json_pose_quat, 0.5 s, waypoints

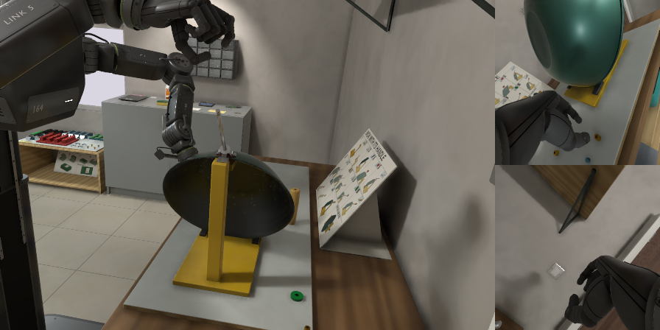R 601 -281 508, 64 0 -77, 77 0 64, 10, tips 14 23 90, 14 56 92, 5 36 62, -9 34 55, -18 33 50. L 466 133 74, 5 -3 -100, -89 46 -6, 9, tips 13 -23 105, 13 -54 105, 6 -36 62, -8 -34 56, -18 -33 51. Base. Camera 728 -833 538, -12 94 -33, 98 15 8
{"right": {"position": [0.601, -0.281, 0.508], "rotation": [0.240, 0.666, 0.665, 0.240], "gripper": 0.010, "thumb": [0.014, 0.023, 0.090], "index": [0.014, 0.056, 0.092], "middle": [0.005, 0.036, 0.062], "ring": [-0.009, 0.034, 0.055], "little": [-0.018, 0.033, 0.050]}, "left": {"position": [0.466, 0.133, 0.074], "rotation": [0.015, -0.520, 0.853, -0.024], "gripper": 0.009, "thumb": [0.013, -0.023, 0.105], "index": [0.013, -0.054, 0.105], "middle": [0.006, -0.036, 0.062], "ring": [-0.008, -0.034, 0.056], "little": [-0.018, -0.033, 0.051]}, "base": [0.000, 0.000, 0.000]}

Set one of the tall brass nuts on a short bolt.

{"right": {"position": [0.601, -0.282, 0.508], "middle": [0.005, 0.036, 0.061], "little": [-0.018, 0.033, 0.049]}, "left": {"position": [0.465, 0.134, 0.026], "rotation": [0.012, -0.474, 0.880, -0.029], "thumb": [0.013, -0.024, 0.104], "index": [0.013, -0.055, 0.105], "little": [-0.017, -0.033, 0.050]}}
